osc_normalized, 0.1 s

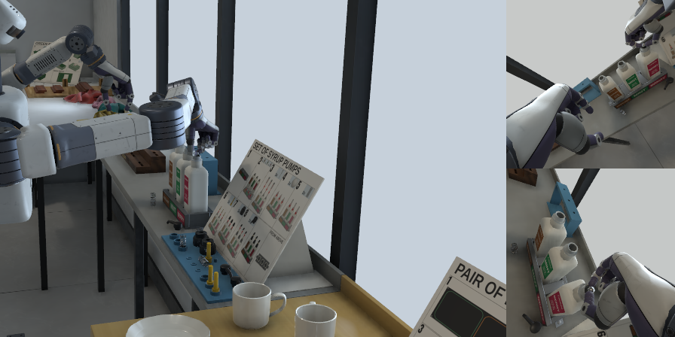R 601 208 201, 0 0 -100, 74 67 1, 2, tips 17 33 106, 19 56 108, 7 44 70, -10 40 63, -21 40 57. L 419 424 312, 0 0 -100, -100 0 0, 23, tips 15 -21 124, 15 -73 126, 6 -43 74, -10 -40 66, -22 -39 59. Base. Camera 37 -1600 659, 36 90 -25, 93 -37 4

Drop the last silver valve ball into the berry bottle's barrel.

[0.000, 0.000, 0.000, 0.000, 0.000, 0.000, 0.95, 0.003, -0.008, 0.001, 0.000, 0.013, 0.005, 0.000, 0.000, 0.000, 0.000, 0.000, 0.000, 0.000, 0.000, 0.000, 0.000, 0.000, 0.000, 0.000, 0.000, 0.000, 0.53, 0.000, 0.000, 0.000, 0.000, 0.000, 0.000, 0.000, 0.000, 0.000, 0.000, 0.000, 0.000, 0.000, 0.000, 0.000, 0.000, 0.000, 0.000]
